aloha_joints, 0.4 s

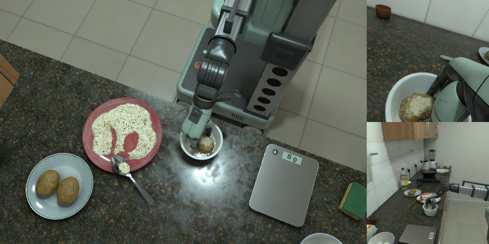R joints -92 99 82 82 -1 -59 25, -5 686 965, -24 8 -97, 29 96 1, 27, tips 15 18 125, 15 74 125, 6 45 65, -10 42 58. Torso joints 564. Camera -59 1010 1978, 12 -33 -94, -93 -37 1
[-1.612, 1.719, 0.082, 0.082, -0.009, -1.022, 0.429, 0.28, 0.015, 0.018, 0.125, 0.015, 0.074, 0.125, 0.006, 0.045, 0.065, -0.010, 0.042, 0.058, 0.564]

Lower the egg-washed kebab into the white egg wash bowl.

[-1.610, 1.689, 0.082, 0.082, -0.005, -0.999, 0.429, 0.12, 0.016, 0.024, 0.124, 0.016, 0.068, 0.124, 0.006, 0.045, 0.065, -0.010, 0.041, 0.059, 0.564]
